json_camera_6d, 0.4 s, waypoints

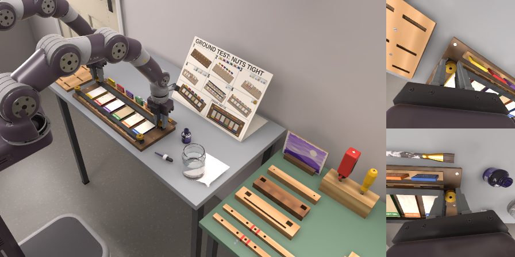R -130 -24 1428, -2 74 68, 85 37 -37, 26. L -450 -240 1653, -2 74 67, 92 28 -27, 25. Base. Camera 1828, 2 -74 -68
{"right": {"position": [-0.130, -0.024, 1.428], "rotation": [0.523, -0.570, 0.634, 0.852, 0.366, -0.374], "gripper": 0.026}, "left": {"position": [-0.450, -0.240, 1.653], "rotation": [0.388, -0.615, 0.687, 0.921, 0.278, -0.271], "gripper": 0.025}, "base": [0.000, 0.000, 0.000]}

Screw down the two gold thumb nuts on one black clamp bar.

{"right": {"position": [-0.130, -0.022, 1.430], "rotation": [0.195, -0.662, 0.724, 0.981, 0.143, -0.133], "gripper": 0.037}, "left": {"position": [-0.451, -0.240, 1.655], "rotation": [0.046, -0.671, 0.740, 0.999, 0.049, -0.018], "gripper": 0.037}, "base": [0.000, 0.000, 0.000]}
